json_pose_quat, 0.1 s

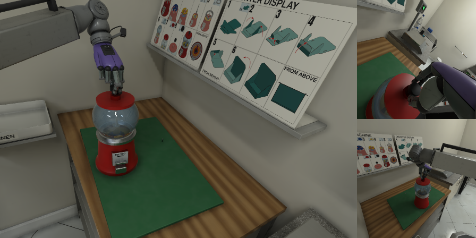R 700 -79 329, 1 0 -100, -39 -92 0, 26, tips 15 25 122, 24 66 123, 6 66 123, -8 29 65, -16 31 56. Base. Camera 203 -587 646, 76 40 -51, 53 -84 12
{"arm": {"position": [0.700, -0.079, 0.329], "rotation": [0.000, 0.979, -0.202, 0.003], "gripper": 0.026, "thumb": [0.015, 0.025, 0.122], "index": [0.024, 0.066, 0.123], "middle": [0.006, 0.066, 0.123], "ring": [-0.008, 0.029, 0.065], "little": [-0.016, 0.031, 0.056]}, "base": [0.000, 0.000, 0.000]}

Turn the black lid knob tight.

{"arm": {"rotation": [-0.001, 0.980, -0.200, 0.002], "gripper": 0.012, "thumb": [0.019, 0.044, 0.116], "index": [0.022, 0.055, 0.121], "middle": [0.006, 0.058, 0.120], "ring": [-0.008, 0.029, 0.063], "little": [-0.016, 0.031, 0.058]}}
